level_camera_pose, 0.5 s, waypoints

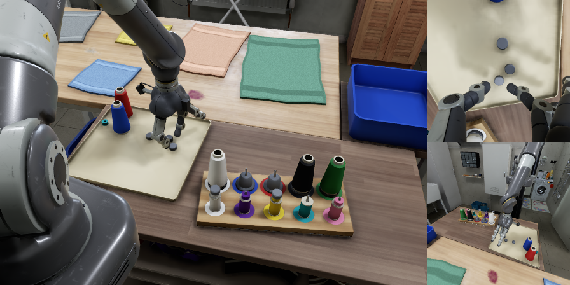R -121 746 831, 0 100 0, 51 1 86, 33, tips 0 -29 176, 30 124 157, 0 27 178, -30 120 161. Base. Camera 1620, 0 68 73, 100 0 0
R470686458500600500551501586033t500500500i500500500m500500500r500500500 B500500500

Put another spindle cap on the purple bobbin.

R470693458500600500551501586023t500506500m500495500r500504496
